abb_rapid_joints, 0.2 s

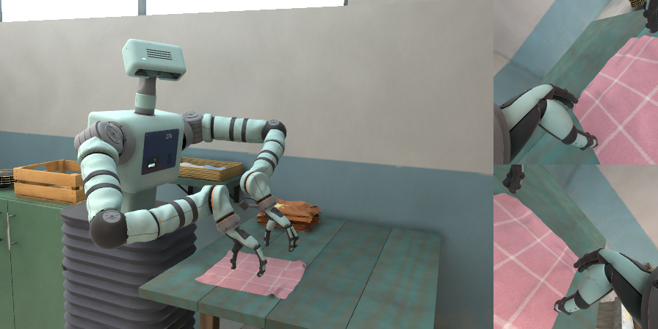R joints 43 45 -48 117 57 -103 98, 479 -151 853, -2 0 -100, 100 -2 -2, 66, tips 12 0 104, 17 78 105, 3 79 105. L joints 92 39 -101 107 65 -78 127, 495 50 858, -2 -1 -100, -100 1 2, 65, tips 13 0 104, 18 -78 106, 3 -78 106. Torso joints 247. Base. Camera 944 -1212 1324, -40 90 -16, 91 41 3
T_ROB_R: MoveAbsJ [43.4,45.4,-48.0,117.2,56.9,-102.6,97.8], vmax, fine, tool0;
T_ROB_R: g_MoveTo 65.8;
T_ROB_R: Set_thumb [12.4,0.3,104.3];
T_ROB_R: Set_index [17.3,78.5,105.4];
T_ROB_R: Set_middle [3.5,78.8,105.2];
T_ROB_L: MoveAbsJ [91.9,39.3,-100.5,106.7,65.1,-77.7,126.8], vmax, fine, tool0;
T_ROB_L: g_MoveTo 65.4;
T_ROB_L: Set_thumb [12.8,-0.2,104.4];
T_ROB_L: Set_index [18.0,-78.0,105.5];
T_ROB_L: Set_middle [3.1,-78.2,105.6];
Set_torso [246.6];
Set_base [0.0,0.0,0.0];

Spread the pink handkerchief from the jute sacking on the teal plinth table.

T_ROB_R: MoveAbsJ [42.7,45.5,-48.3,118.7,56.4,-103.9,99.1], vmax, fine, tool0;
T_ROB_R: Set_thumb [12.5,0.0,105.0];
T_ROB_R: Set_index [17.2,78.7,105.4];
T_ROB_R: Set_middle [3.5,78.4,104.8];
T_ROB_L: MoveAbsJ [91.3,39.3,-101.1,110.8,63.7,-81.5,131.9], vmax, fine, tool0;
T_ROB_L: g_MoveTo 65.2;
T_ROB_L: Set_thumb [12.9,-0.2,104.4];
T_ROB_L: Set_index [17.9,-77.8,105.4];
T_ROB_L: Set_middle [3.2,-78.0,105.6];
Set_base [0.0,0.2,0.0];
